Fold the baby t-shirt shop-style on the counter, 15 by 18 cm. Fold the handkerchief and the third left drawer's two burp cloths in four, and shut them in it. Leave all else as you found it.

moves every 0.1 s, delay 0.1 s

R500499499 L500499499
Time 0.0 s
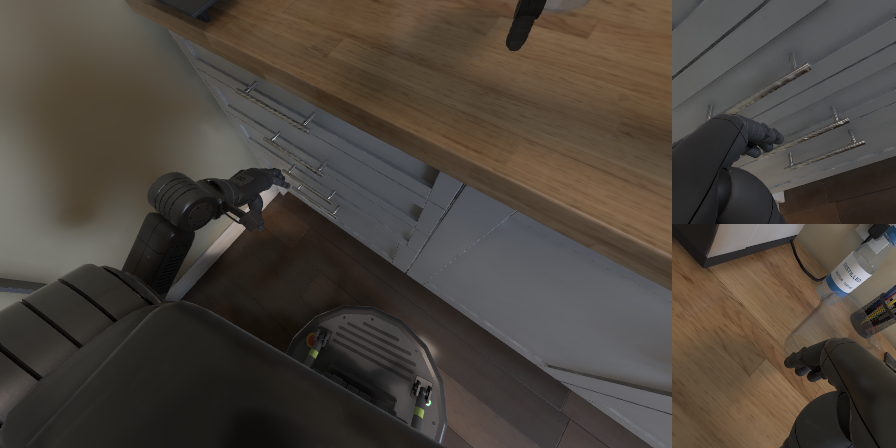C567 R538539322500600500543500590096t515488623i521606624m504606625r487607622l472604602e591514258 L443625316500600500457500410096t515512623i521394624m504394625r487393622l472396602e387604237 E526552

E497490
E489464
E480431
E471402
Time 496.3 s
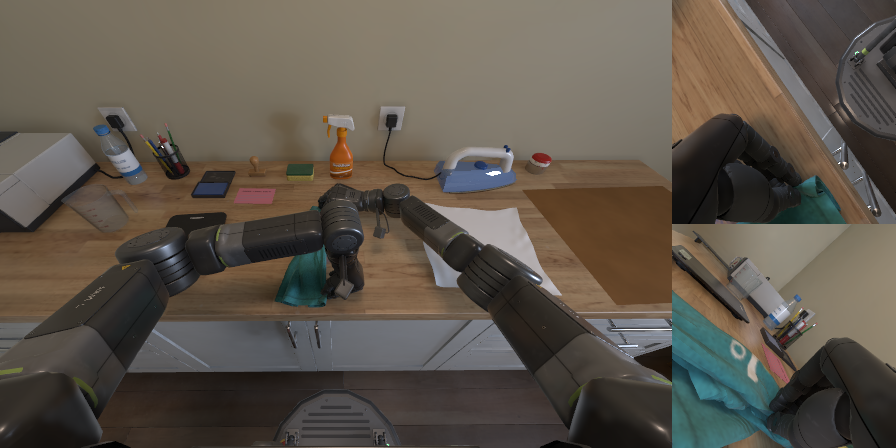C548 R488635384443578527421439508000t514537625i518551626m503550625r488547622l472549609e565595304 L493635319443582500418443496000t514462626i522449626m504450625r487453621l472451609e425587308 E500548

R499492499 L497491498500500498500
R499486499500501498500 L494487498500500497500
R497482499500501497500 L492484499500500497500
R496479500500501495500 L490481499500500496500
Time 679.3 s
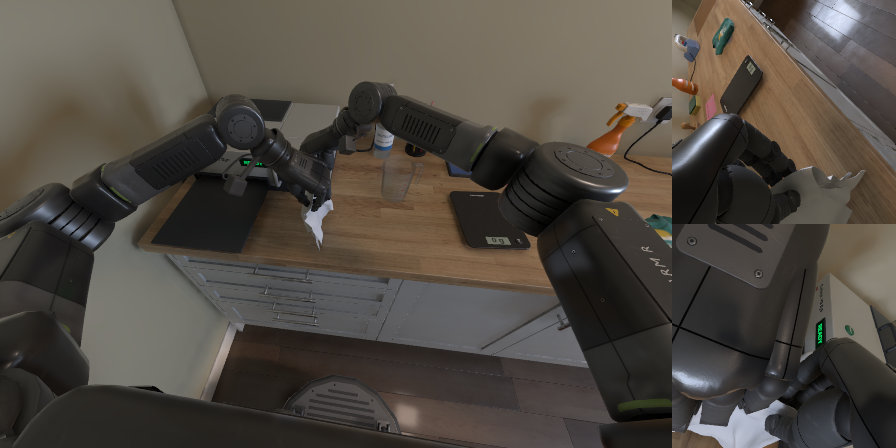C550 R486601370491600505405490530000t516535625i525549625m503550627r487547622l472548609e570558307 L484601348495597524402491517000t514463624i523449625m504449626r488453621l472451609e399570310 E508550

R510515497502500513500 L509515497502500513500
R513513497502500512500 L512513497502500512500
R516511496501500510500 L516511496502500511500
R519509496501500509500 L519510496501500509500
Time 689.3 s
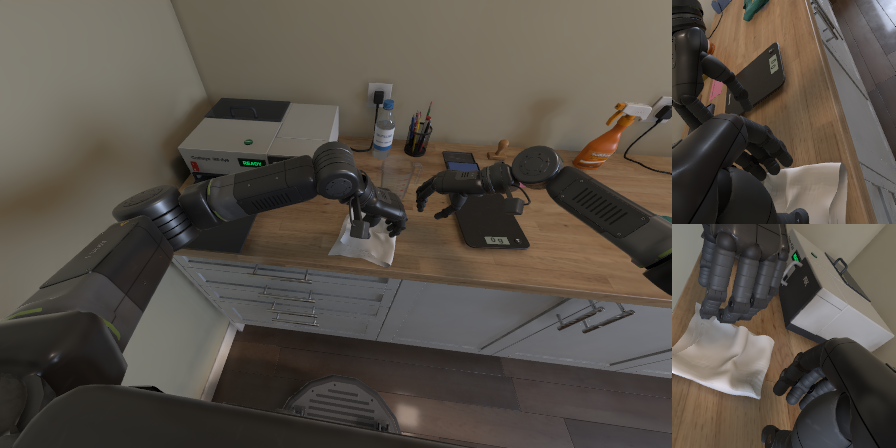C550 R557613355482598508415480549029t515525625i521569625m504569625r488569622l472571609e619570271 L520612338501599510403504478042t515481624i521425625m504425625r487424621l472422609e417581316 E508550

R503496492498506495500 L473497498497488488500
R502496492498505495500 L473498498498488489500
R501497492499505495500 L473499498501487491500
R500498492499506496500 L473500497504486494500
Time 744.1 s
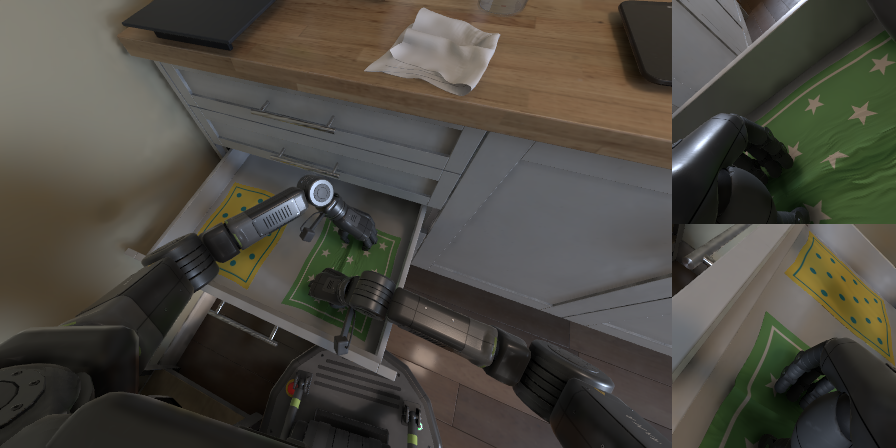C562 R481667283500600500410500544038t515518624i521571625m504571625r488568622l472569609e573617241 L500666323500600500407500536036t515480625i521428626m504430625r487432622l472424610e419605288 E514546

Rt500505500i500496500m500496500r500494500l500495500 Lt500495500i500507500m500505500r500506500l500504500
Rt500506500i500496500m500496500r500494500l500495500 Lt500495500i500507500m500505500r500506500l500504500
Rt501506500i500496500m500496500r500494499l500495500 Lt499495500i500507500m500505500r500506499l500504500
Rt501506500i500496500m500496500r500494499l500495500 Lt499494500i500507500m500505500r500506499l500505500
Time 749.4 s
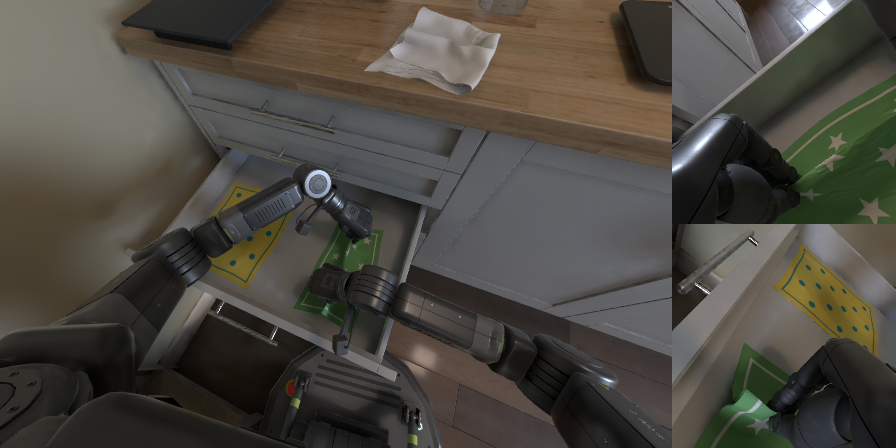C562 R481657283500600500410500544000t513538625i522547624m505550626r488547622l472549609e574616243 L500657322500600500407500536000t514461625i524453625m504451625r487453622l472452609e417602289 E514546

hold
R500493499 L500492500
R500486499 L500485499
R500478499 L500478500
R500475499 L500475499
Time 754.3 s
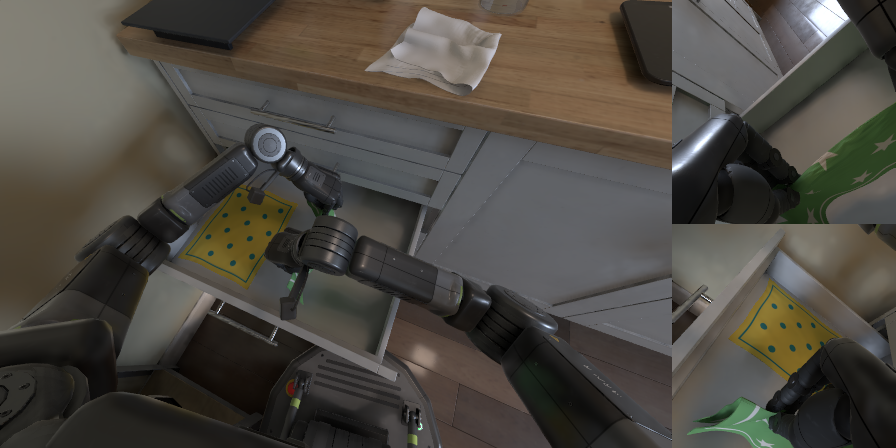C562 R463632294500600500410500544000t513538625i522547625m505550626r488547622l472549609e556608260 L481634333504600508406501535000t514461625i524453625m504451625r487453622l472452609e402592289 E514546

R479496511e487481521 L479501511502500499500
R478496512e486479520 L478502512502500499500
R479497511e485479519 L479503511502500499500
R481498511e487479517 L481503510502500500500
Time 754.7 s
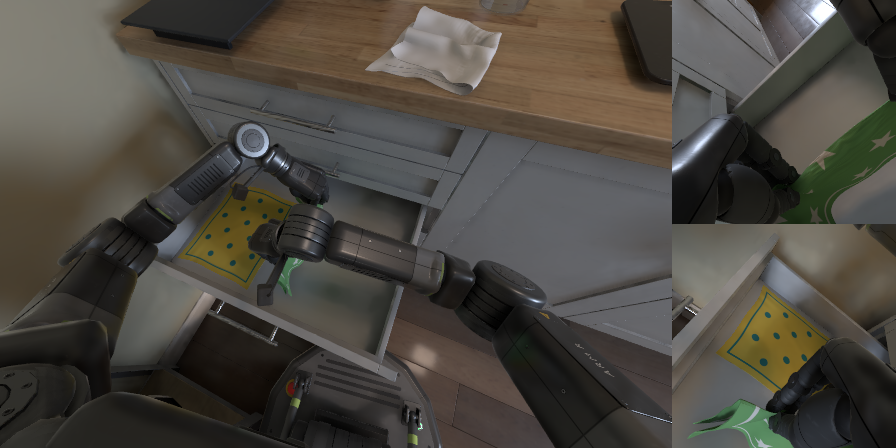C562 R453631300500600500410500544000t513538625i522547625m505550626r488547622l472549609e550599270 L472635338505599511406501535000t514461625i524453625m504451625r487453622l472452609e397590287 E514546

R484499509e488481515 L483505509502500500500t504476490
R487499507e490484511 L487506506
R491501505500500501500e494489507 L491508504501500500500
R495505503500500503500e500496503 L494513502502500502500
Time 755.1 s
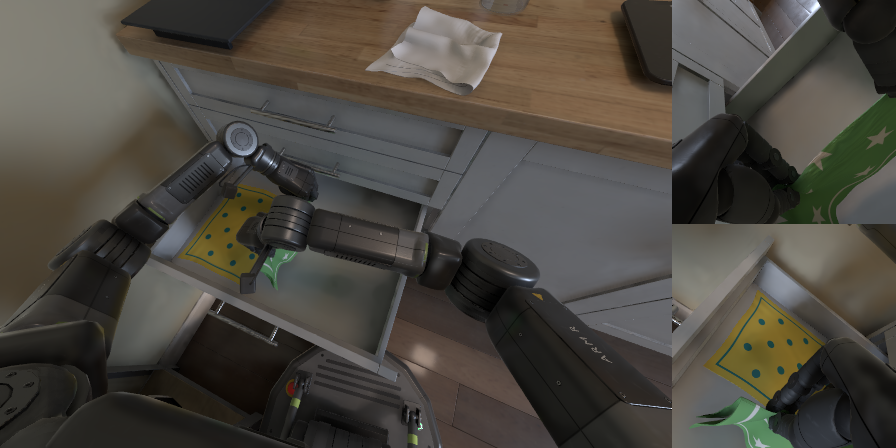C562 R448631303499600500410500544000t513538625i522547625m505550626r488547622l472549609e546592275 L466638341506599512406501535000t514461625i524453625m504451625r487453622l472452609e396590286 E514546

R498511501500500506500e506502499 L497518500503500505500
R500514498500500508500e511505497 L500519497502499507500
R502514495500500508500e513509494 L502516495502499508500
R504512489501500508500e515514490 L504513490500499508500
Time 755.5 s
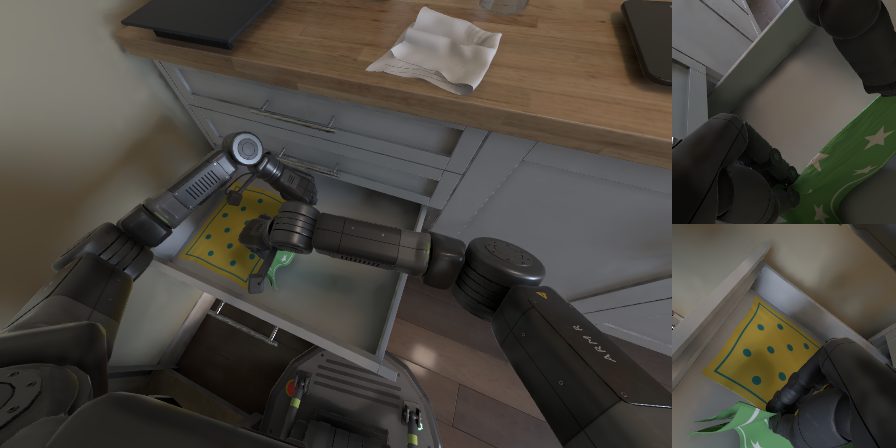C562 R447636303490600500410491543000t513538625i522547624m505550626r488547622l472549609e549594274 L465646341497599515406492534000t514461625i524453625m504451625r487453622l472452609e397591286 E514546

R505510486501501508500 L506510486499499508500
R505507487501501507500 L506506487499499507500
R505505490500500505500 L505504490499500505500
R503502494
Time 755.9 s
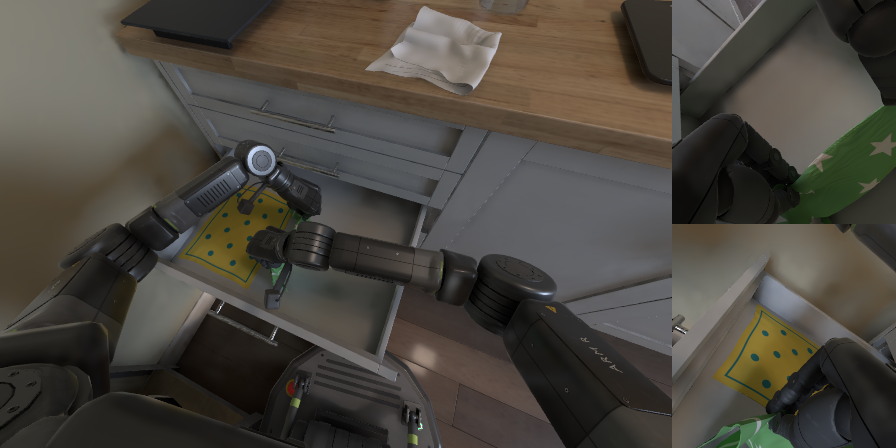C562 R448640299481598501412483544000t513538625i522547624m505550626r488547622l472549609e555600269 L466649336488598514407484533000t514461625i524453625m504451625r487453622l472452609e398592286 E514546

L501500498500500501500
hold
hold
hold
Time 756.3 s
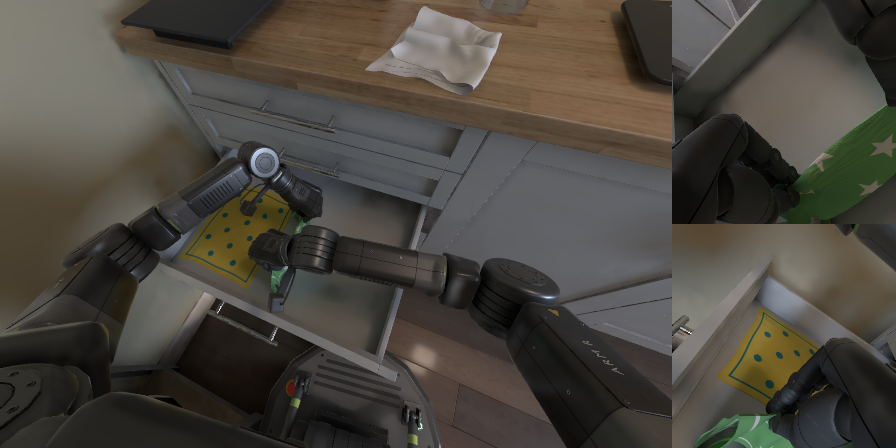C562 R448640298481598500412482544000t513538625i522547624m505550626r488547622l472549609e555600269 L466650336487598514407483533000t514461625i524453625m504451625r487453622l472452609e398593286 E514546

hold
hold
hold
hold
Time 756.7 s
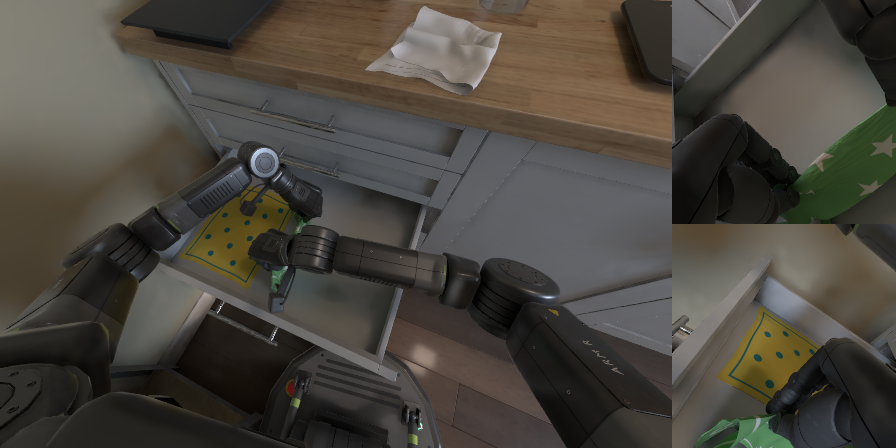C562 R448640298481598500412483544000t513538625i522547624m505550626r488547622l472549609e555600269 L466650336487598514407483533000t514461625i524453625m504451625r487453622l472452609e398593286 E514546

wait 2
R503501497 L503499497500500501500
R506503494501501502500 L506499494500500503500
R510507490501501503500 L510499491500500504500
R512508487500500505500 L512499489500500504500e506499505
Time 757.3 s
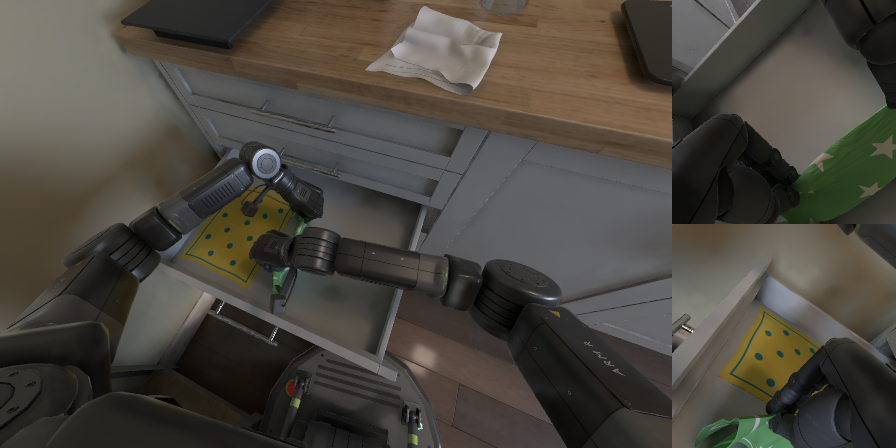C562 R449641297480598501412482544000t513538625i522547624m505550626r488547622l472549609e557601268 L467650335485598513408482533000t514461625i524453625m504451625r487453622l472452609e399593286 E514546

R514510486500500505500 L514501488500500505500
R515511486500500505500 L515502488500500505500
R516512487500501505500 L517504487500500506500
R517511489500501505500 L518504488500500505500
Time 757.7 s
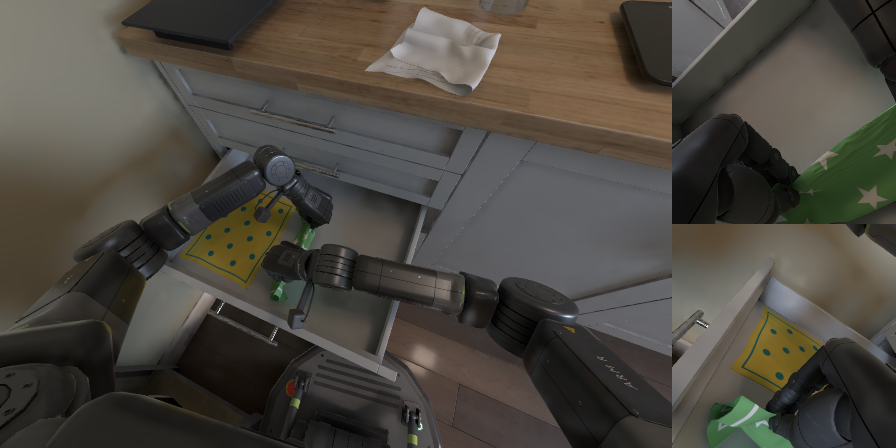C562 R455646292473596501414475544000t513538625i522547624m505550626r488547622l472549609e566607260 L473651330478597513409475533000t514461625i524453625m504451625r487453622l472452609e403594289 E514546

R518511489499500505500 L518504489500500505500
R518511489499500505500 L518505490500500504500
R518512490500500504500 L518506491500500504500
R517512490501501504500 L518507491500500504500
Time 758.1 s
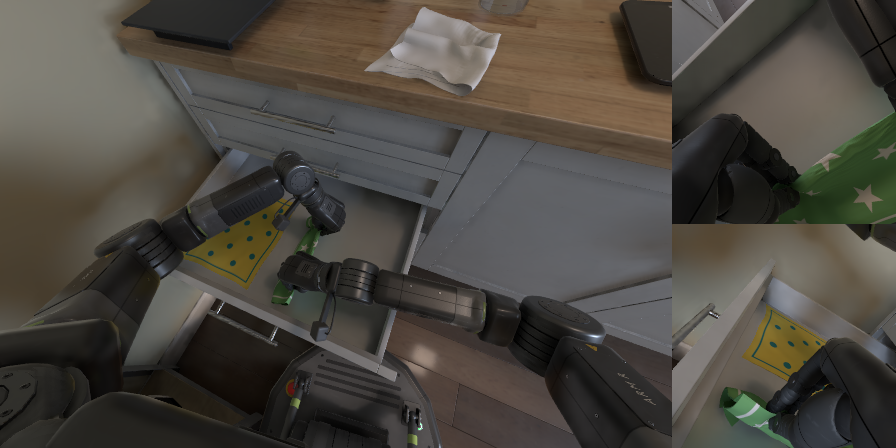C562 R461651288466594501416470545000t513538625i522547624m505550626r488547622l472549609e574609254 L480653326472595513411469533000t514461625i524453625m504451625r487453622l472452609e409596290 E514546

R517512491501501503500 L517507492501500503500
R517512491501500503500 L517508492502500503500
R517512492501500503500 L517509492502500503500
R517512492501500503500 L518509492
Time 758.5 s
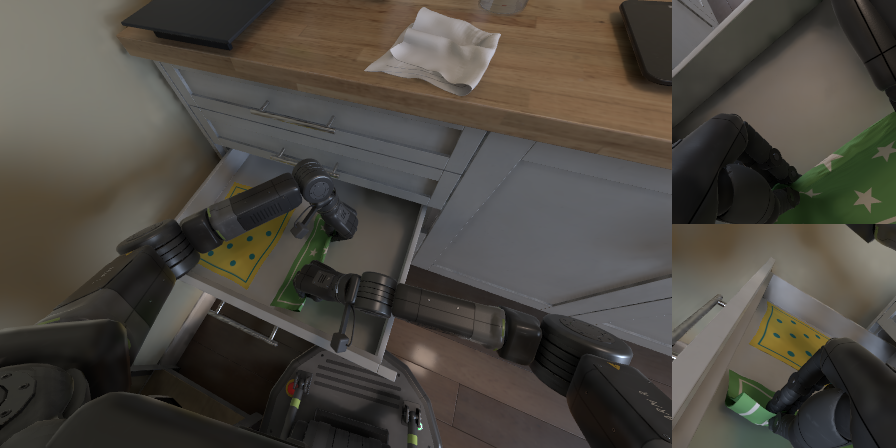C562 R468656285462593502418465545000t513538625i522547624m505550626r488547622l472549609e581610248 L486657323467593514412464533000t514461625i524453625m504451625r487453622l472452609e415599291 E514546

R516511492 L517509492501500501500
R516510492 L516509492
R515509492 L515508493
R514508493 L513507494500500500500
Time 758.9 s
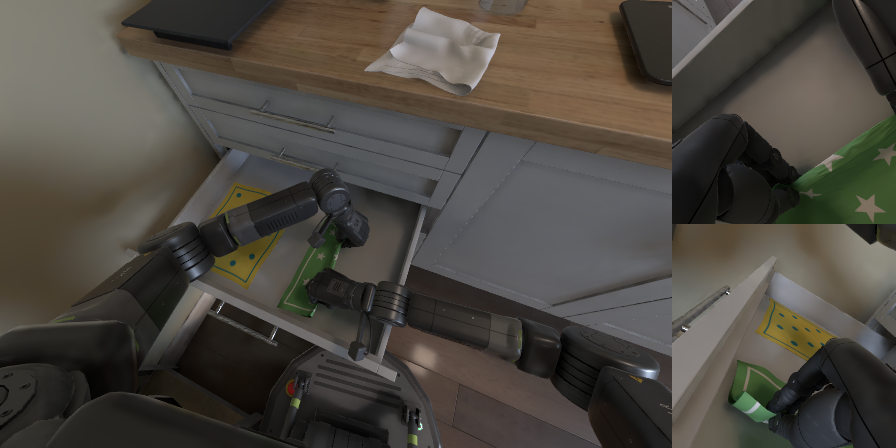C562 R473660282461592503419463545000t513538625i522547624m505550626r488547622l472549609e585610245 L492660321466593515413463532000t514461625i524453625m504451625r487453622l472452609e419601291 E514546

R511506495 L511505495
R507504496 L508503496
R504502498 L505501498
hold
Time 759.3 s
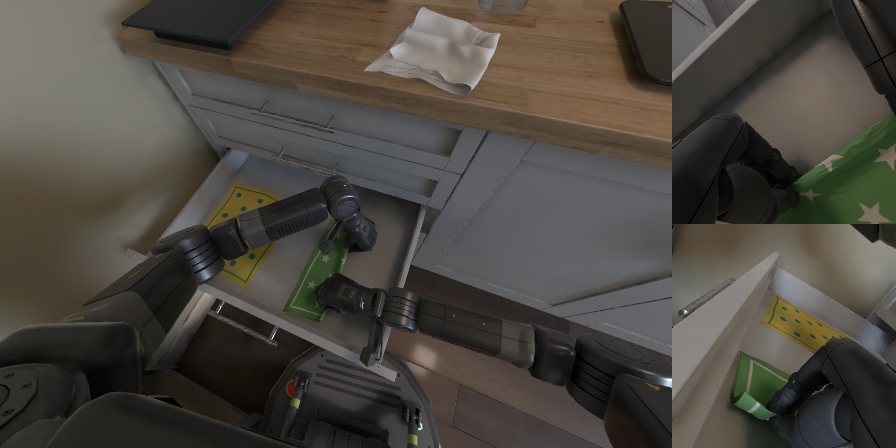C562 R478663280461592503419464545000t513538625i522547624m505550626r488547622l472549609e588609242 L497663318466593515413463532000t514461625i524453625m504451625r487453622l472452609e423603291 E514546

R500499499
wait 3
Ll500499500
Rt504516494i499497498m499499498r499505500l499505501 Lt503485494i496505498m500500499r500495500l499495501
Rt503501498i500510501m499510499r499515501l499511501 Lt502500498i497493501m500490500r500488500l499488501
Rt503490499i500519502m499518500r500518500l499516500 Lt502511500i498482501m500483500r500485500l500481501
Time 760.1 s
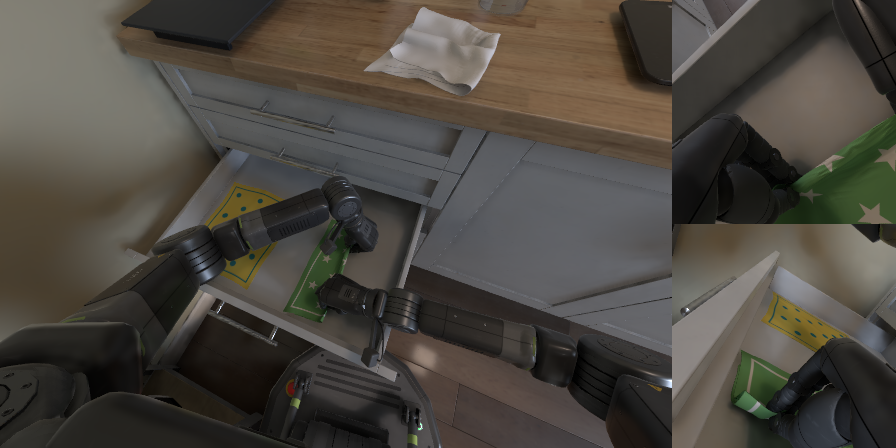C562 R478663280461592503418464545000t512538625i521547625m504551626r487549622l472552610e588609242 L497663318466593515413463532000t513461624i523452625m504449625r487450622l471448610e423603291 E514546

Rt503487500i499520501m500516500r501512499l501516499 L500499499t503513500i500480501m500484500r500484500l501486500
Rt501487501i499514499r501508499 Lt502513500i499482499m500491500r500490500
Rt500495501i500505499 Lt500505500i499493499l501496499
Rt500499500
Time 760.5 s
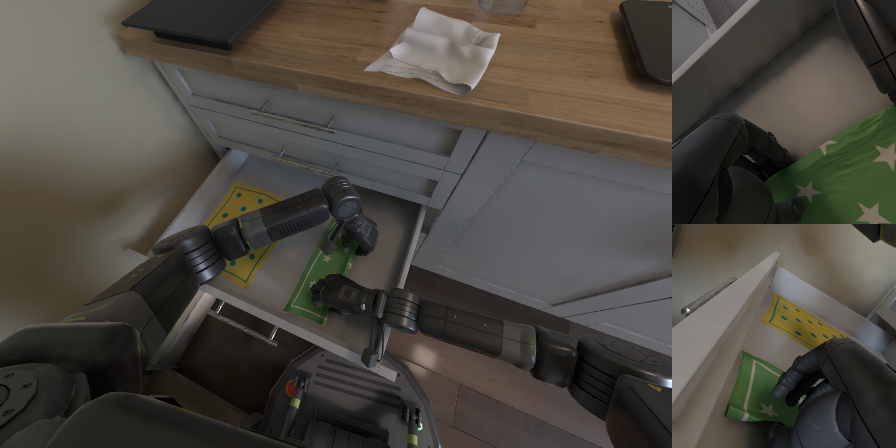C562 R478663280461592503419464545027t515526624i521568625m504568625r488566621l472569609e588609242 L497663318466593515413463532027t515474624i521432626m504433625r487433622l472432610e424603291 E514546

Ri500499500m500499500 Li500502500
hold
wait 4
R501499499
R503499498 L503499498
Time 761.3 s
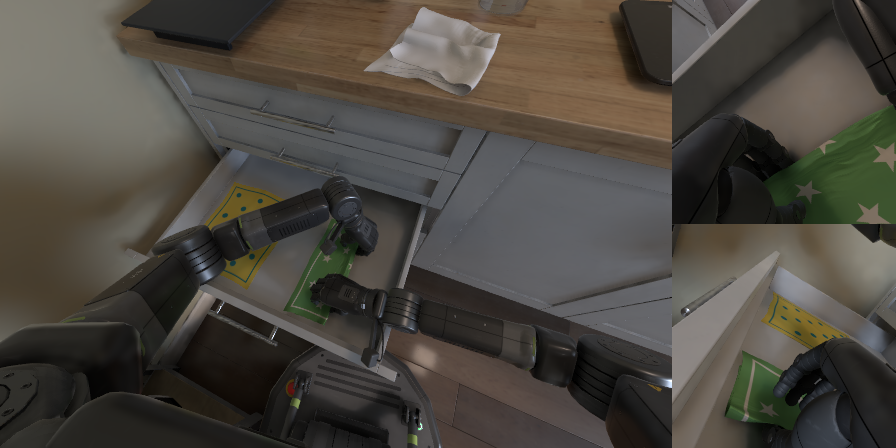C562 R478663280461592503419464545026t515527624i521567625m504567625r488567621l473570609e588609242 L497663318466593515413463532026t515474624i521433626m504433625r487432622l473430609e424603291 E514546

R507499497 L507499497
R511499494 L511498495
R515498493 L515498493
R518497491 L518497491
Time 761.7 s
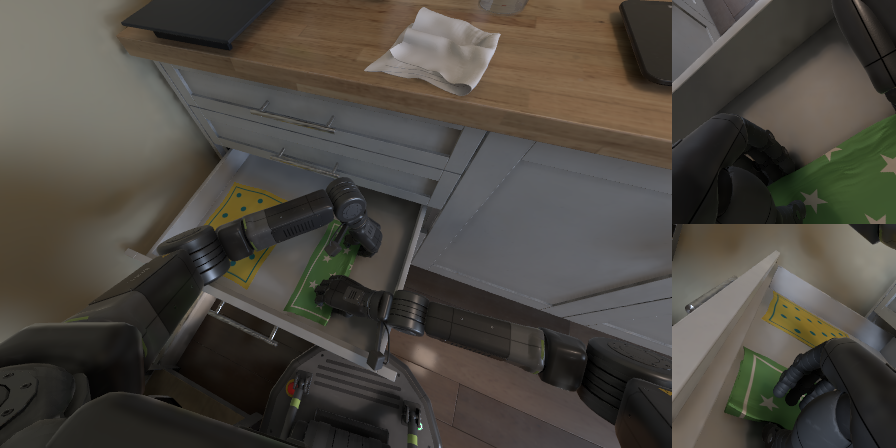C562 R482663278461592503419464545026t515527624i521567625m504567625r488567621l473570609e591608241 L500663317466593515413463533026t515474624i521433626m504433625r487432622l473430609e425603291 E514546

R520495492 L518495491
R517491493500500499500 L516491492499500499500
R513488496500500497500 L513489494499500498500
R508487498500500494500 L508487496498500495500
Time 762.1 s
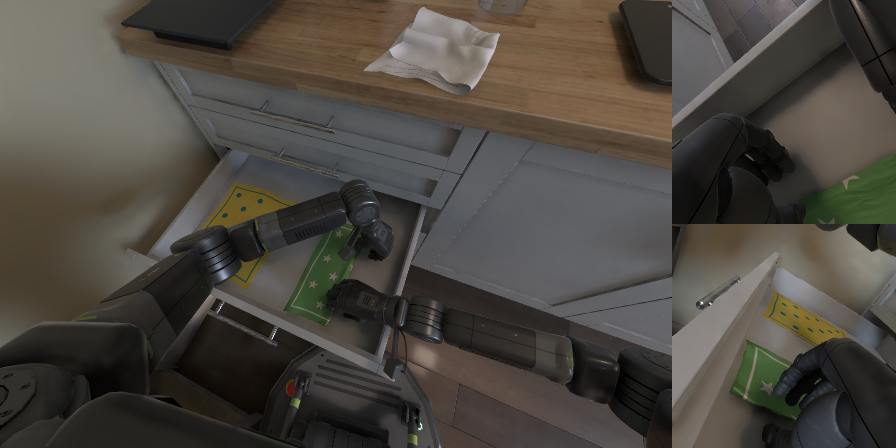C562 R489660275462592503418465545026t515527624i521567625m504567625r488567621l473570609e598604237 L507661314467593514413464533026t515474624i521433626m504433625r487432622l473430609e431604291 E514546

R506486499499499492500 L504486498497500493500
R503485500499499491500e502493512 L501485499497500493500
R502484501499499492500e500493513 L501484499497500493500
R501484500500499492500e498494512 L501484499497500493500
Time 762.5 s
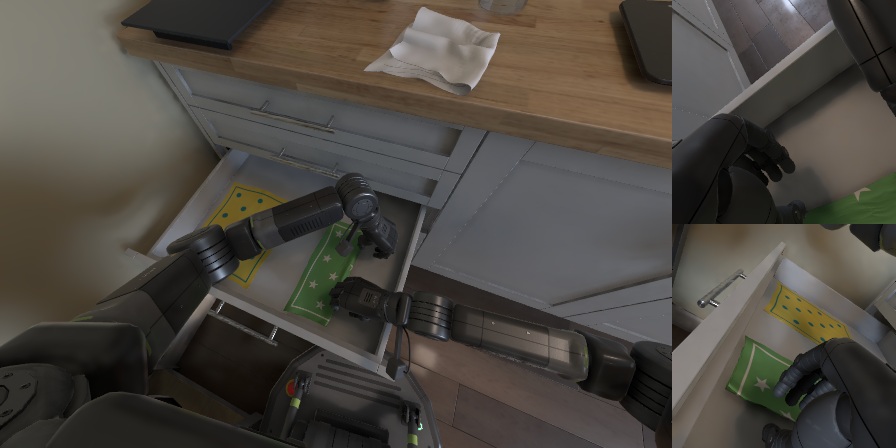C562 R492655275473596502414475545026t515527624i521567625m504567625r488567621l473570609e599602240 L509655313476596510410474534026t515474624i521433626m504433625r487432622l473430609e428604291 E514546

R501484500500500493500 L500484499497500494500
R500487500500500495500 L500487499498500495500
R500490500499500496500 L500490500499500496500
L499494500
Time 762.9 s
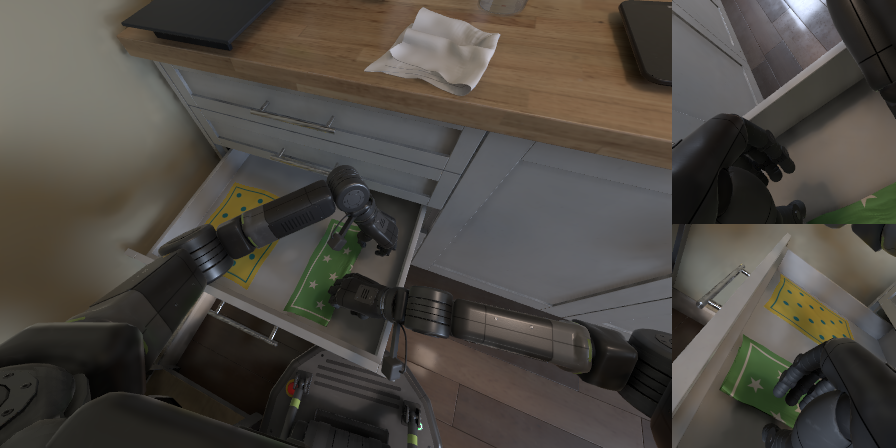C562 R492650276480598501412482545026t515527624i521567625m504567625r488567621l473570609e598600244 L510650313483598507408482535026t515474624i521433626m504433625r487432622l473430609e426603291 E514546

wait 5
R499499499
hold
R499499500
hold
hold
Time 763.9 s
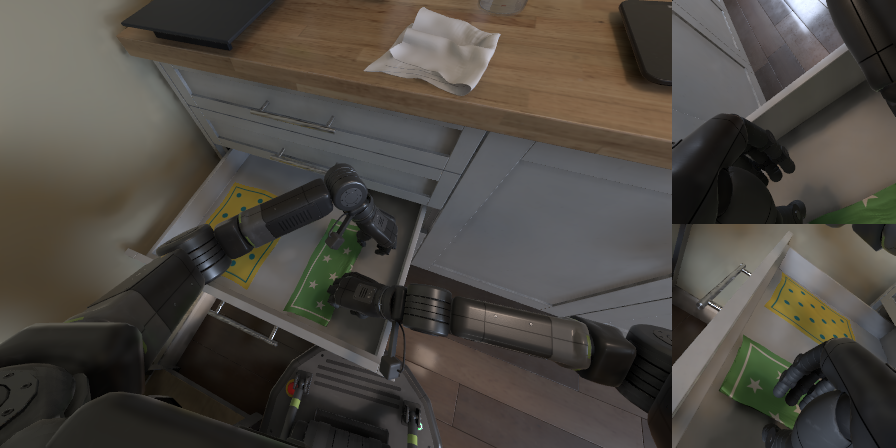C562 R492650276481598501412483545026t515527624i521567625m504567625r488567621l473570609e598600244 L509650313484598507408482535026t515474624i521433626m504433625r487432622l473430609e425603291 E514546

hold
Rt500494500i500506500m500507500r500507500l500506500 L495496502499500499500
Rt500488500i500512500m500512500r500512500l500512500 L489493505499500498500
Rt500487500i500513500m500513500r500513500 L482490508499499496500
Rl500507500 L477488510498499495500
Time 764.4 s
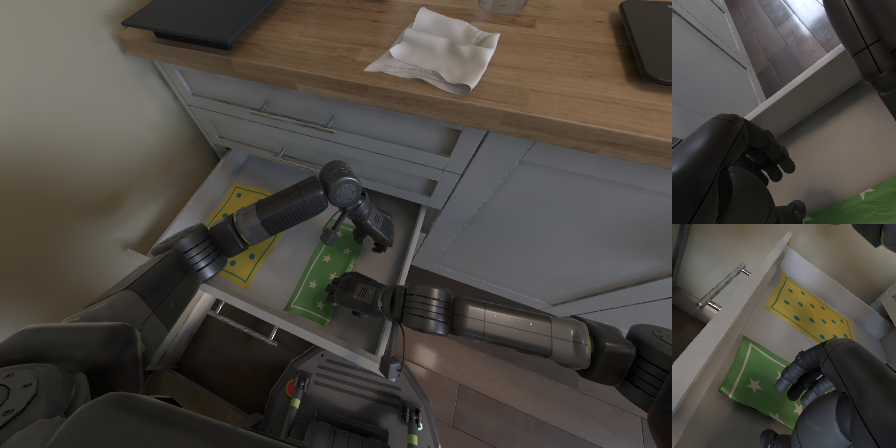C562 R492650276481598501412483545046t515517624i521578625m504578625r488578621l472580609e598600244 L506648315486599506407485535026t515474624i521433626m504433625r487432622l473430609e422602291 E514546

R499498501500502499500l500504500 L471487513497499495500
R499497504500505498500 L468486514497499494500
R498496507499509497500 L466487514497499494500
R498495509499511496500 L466488514498499494500
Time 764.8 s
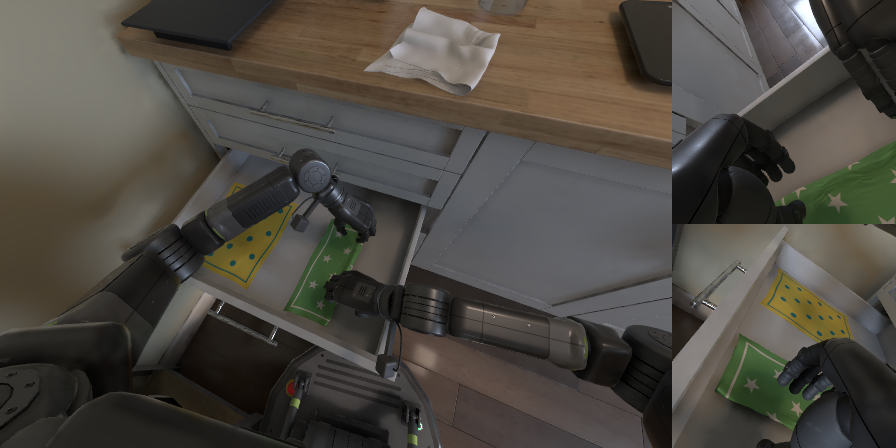C562 R492649277483599501415485550054t515513624i521581625m504581625r488582621l472584609e596602244 L494643320495600502406494534026t515474624i521433626m504433625r487432622l473430609e411599289 E514546

R497494511499513495500 L466489515498498495500
R496494512499515494500 L466490515498498496500
R496495513499515494500 L466491514499498498500
R496496512498515494500 L466492513500498500500
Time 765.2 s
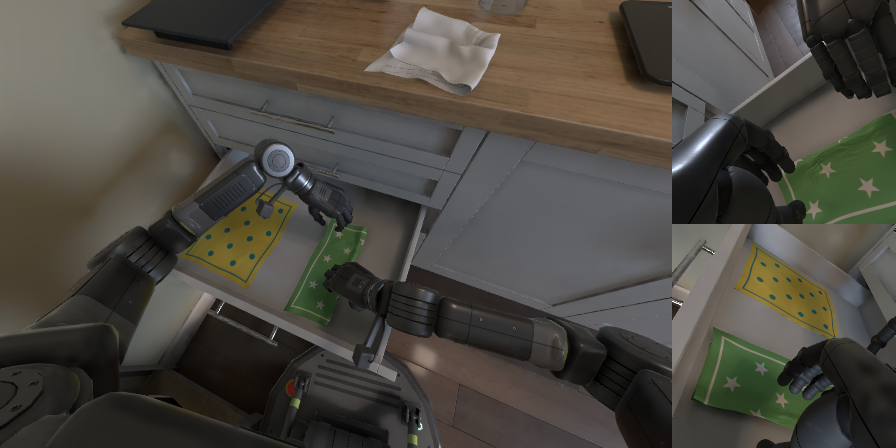C562 R491647282491600502425492566054t515512624i521581625m504581625r488582621l472584609e589607245 L481639326500600500405501531026t515474624i521433626m504433625r487432622l473430609e401596286 E514546

R496496512498516493500 L466493513500497501500
R495497511499516494500e476508510 L466493513500497500500
R496498512499516496500e478507507 L466493513500497500500e483487497
R496499512500516498500 L466494512
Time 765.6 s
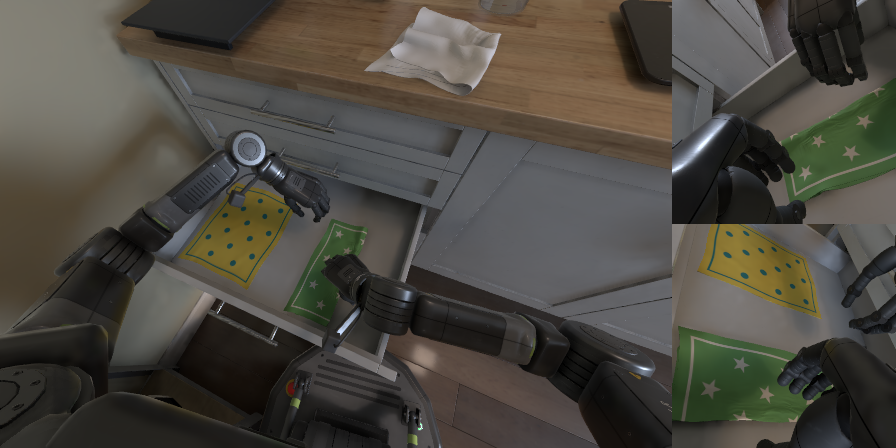C562 R490646287499600500442499581054t515512624i521581625m504581625r488582621l472584609e580610248 L467636332501600500404501528026t515474624i521433626m504433625r487432622l473430609e394591284 E514546

R496500511500516499500 L468495511500498501500
R495501511500516499500 L472496509500498500500
R495501511500516500500 L478497507500498500500
R495502511501516500500 L484498505
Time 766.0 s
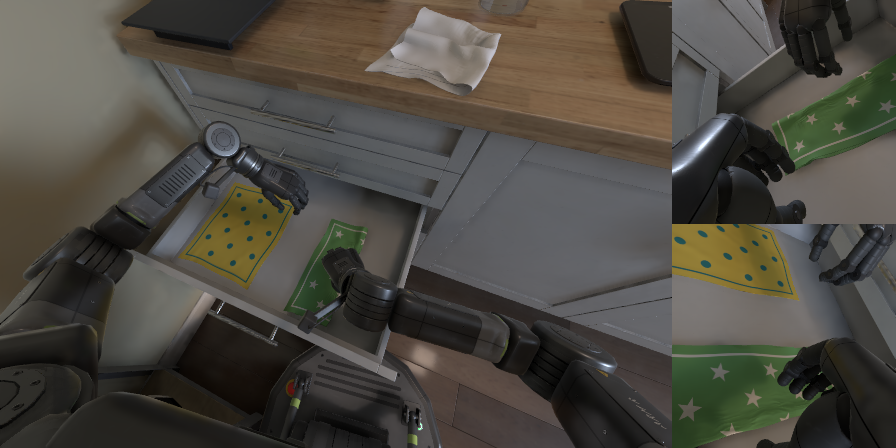C562 R488647292500600500461500592054t515512624i521581625m504581625r488582621l472584609e572614247 L455635336500600500403501525026t515474624i521433626m504433625r487432622l473430609e389588282 E514546

R495504511501516500500 L492498502
R494504511500517500500 L497498501
R495504511500517500500e478504502
R495504510500517500500
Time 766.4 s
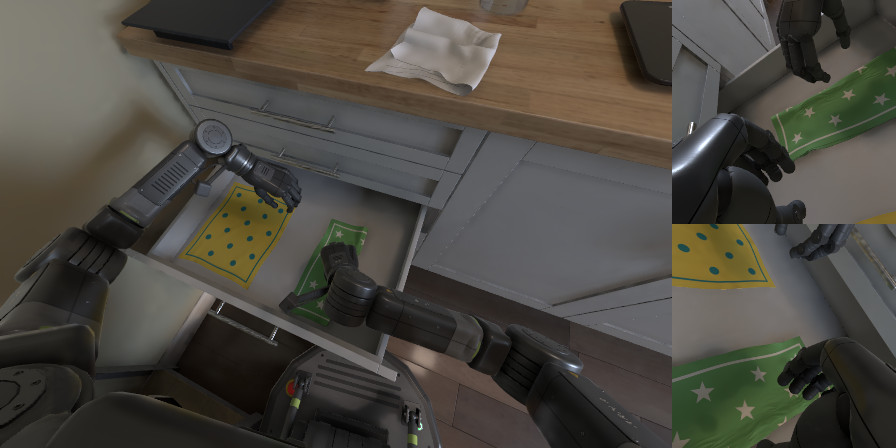C562 R485649297500600500484500599054t515512624i521581625m504581625r488582621l472584609e563617247 L453635337500600500403500525026t515474624i521433626m504433625r487432622l473430609e389587282 E514546

R495505510501516500500
R494506509501516500500
R494507509500516500500 L501499499500499500500
R494508508500517500500e478498506
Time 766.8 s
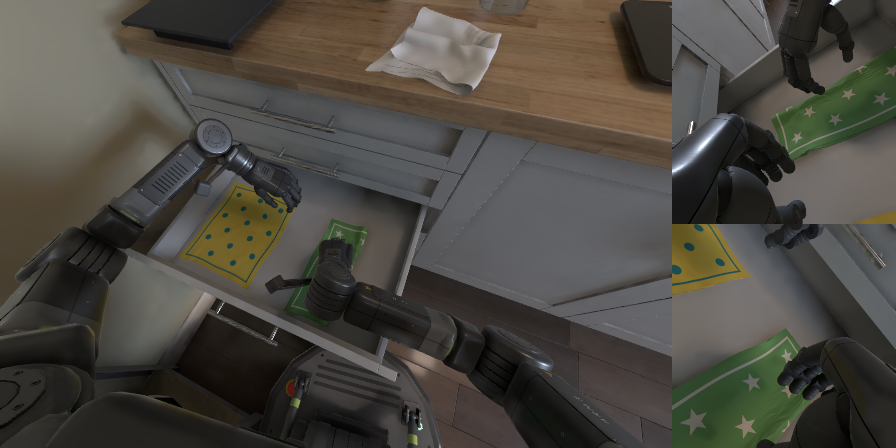C562 R483652301500600500507500600054t515512624i521581625m504581625r488582621l472584609e554618246 L453635337500600499403500524026t515474624i521433626m504433625r487432622l473430609e389587282 E514546

R494509507500517500500e482494511
R495511507501516500500e483493513 L500498499
R495515506500515500500e484494511
R496517504500513500500e486494510
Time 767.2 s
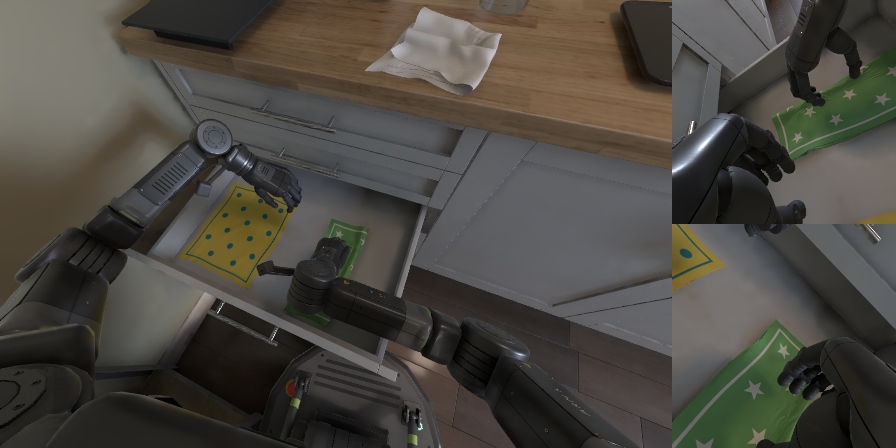C562 R481657304500600500529500596054t515512624i521581625m504581625r488582621l472584609e547616250 L453635337500600499403500524026t515474624i521433626m504433625r487432622l473430609e389587282 E514546

R497515503500511500500e488494508
R498511502500508500500e491496505
Re494498503
R500501500
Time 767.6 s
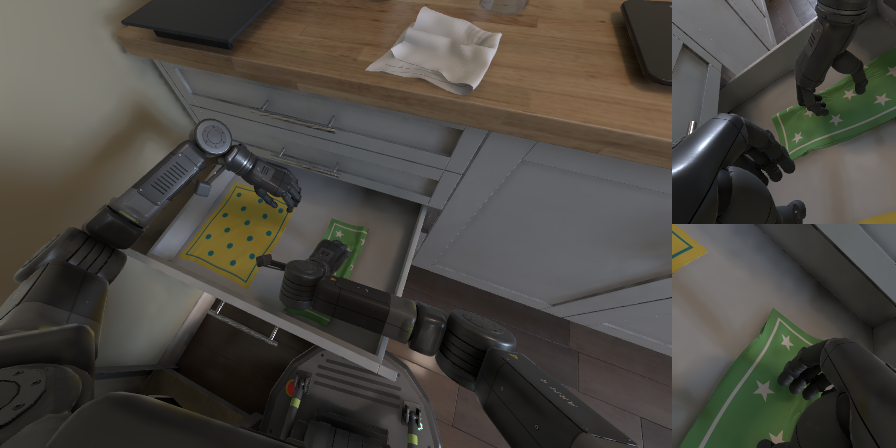C562 R480662305500600500540500592054t515512624i521581625m504581625r488582621l472584609e544614252 L453635337500600499403500524026t515474624i521433626m504433625r487432622l473430609e389587282 E514546

R500499499501500500500
hold
hold
R501501499
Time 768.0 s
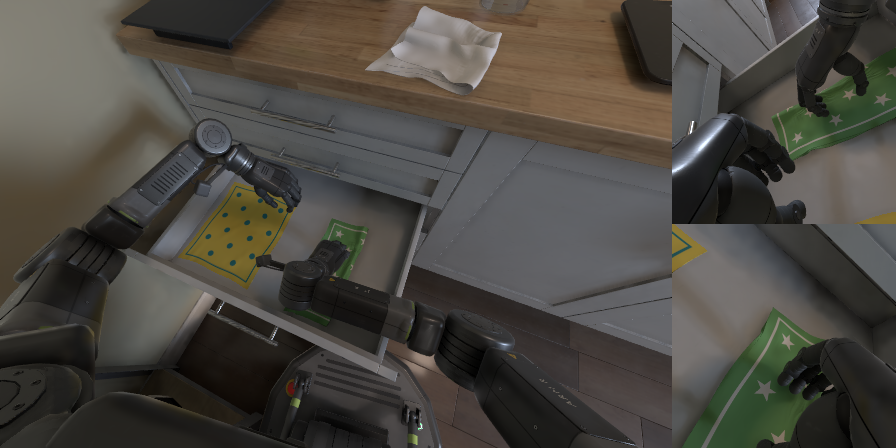C562 R480662305500600501540499592054t515512624i521581625m504581625r488582621l472584609e544614252 L453635337500600499403500524026t515474624i521433626m504433625r487432622l473430609e389587282 E514546

R502506499
R503510499
R503512499
R502510499
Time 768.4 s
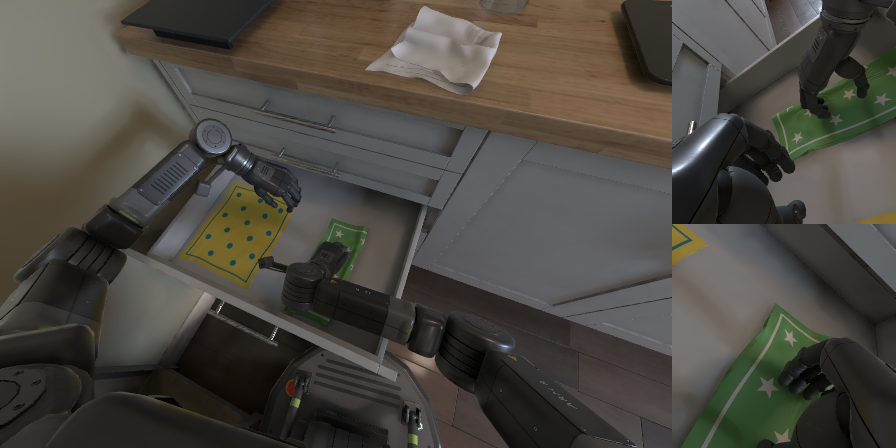C562 R480666305500600500540499592054t515512624i521581625m504581625r488582621l472584609e544615251 L453635337500600499403500524026t515474624i521433626m504433625r487432622l473430609e389587282 E514546

R501506499
R501505498
R501504498
R501503498
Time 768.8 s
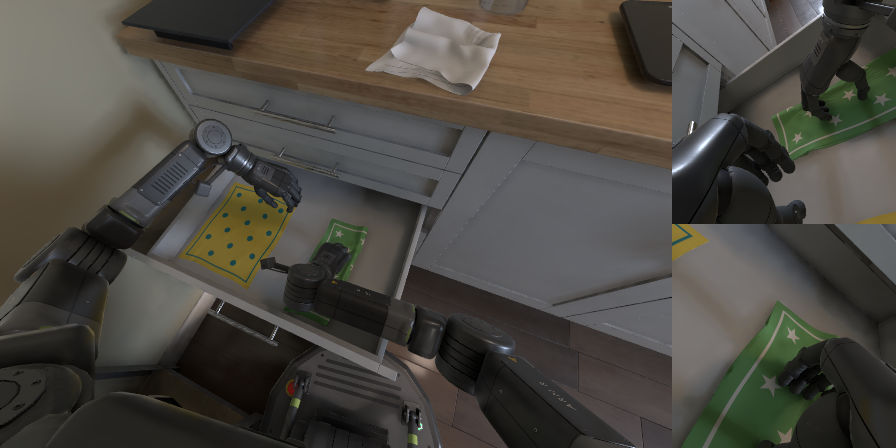C562 R480666306500600501540499592054t515512624i521581625m504581625r488582621l472584609e544615251 L453635337500600499403500524026t515474624i521433626m504433625r487432622l473430609e389587282 E514546

R501502498
Rt501500501m500500501
Ri501500501
hold
R501502498
hold
Ri500500499
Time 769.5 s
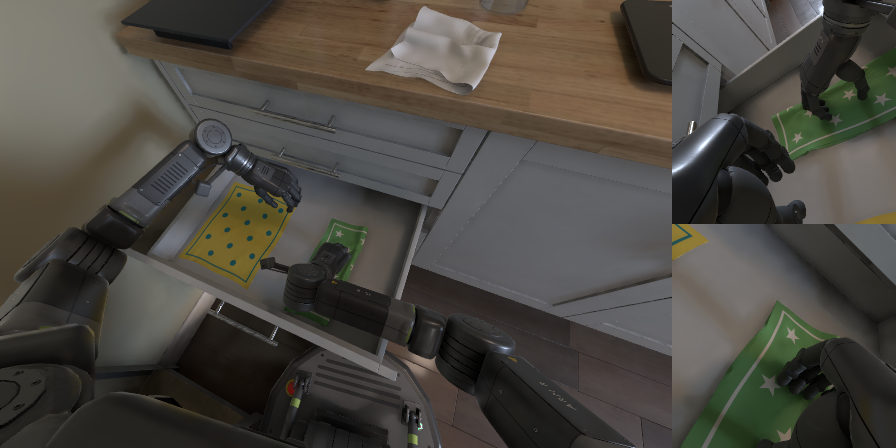C562 R480666305500600501540499592054t515513625i521581625m504581625r488582621l472584609e544615251 L453635337500600499403500524026t515474624i521433626m504433625r487432622l473430609e389587282 E514546

hold
Rt500502500i500497500m500497500r500497500l500497500
Rt500504500i500495500m500495500r500495500l500495500
Ri500495500m500495500l500495500
R501502499t500504500i500495500m500495500r500495500l500495500
R501501499t500504500i500495500m500495500r500495500l500495500
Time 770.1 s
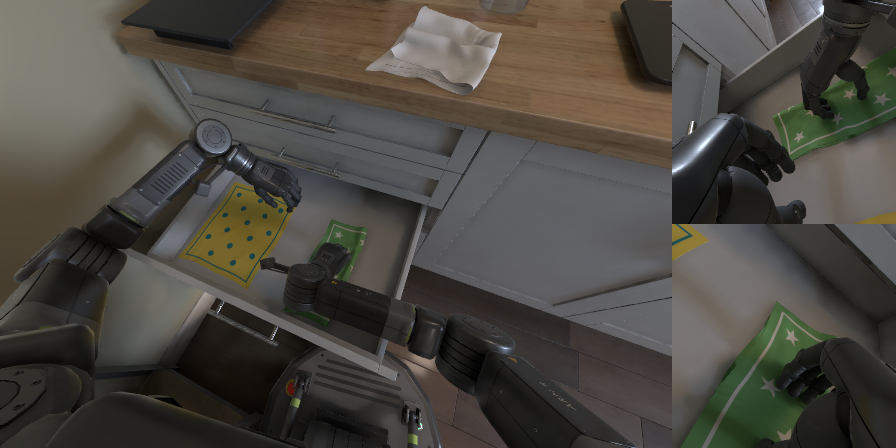C562 R480666305500600500540500592048t515514625i521576625m504576625r488576621l472578609e544615251 L453635337500600499403500524026t515474624i521433626m504433625r487432622l473430609e389587282 E514546

Rt500505500i500495500m500495500r500495500l500495500
R501502499t500505500i500495500m500495500r500495500l500495500
Rt500506500i500495500m500495500r500495500l500495500
Ri500495500m500495500r500495500l500495500
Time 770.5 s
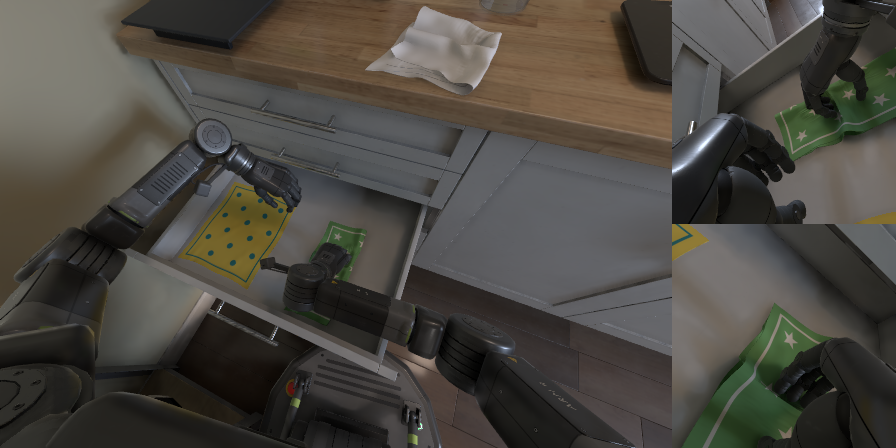C562 R480666305500600500540500592039t515516625i521570625m504570625r488570621l472572609e544615251 L453635337500600499403500524026t515474624i521433626m504433625r487432622l473430609e389587282 E514546

Rt500507500i500495500m500495500r500495500l500495500
Rt501507499i500495500m500495500r500495500l500495500
Rt501508499i500495500m500495500r500495500l500495500
R501501499t501507500i500495500m500495500r500495500l500495500
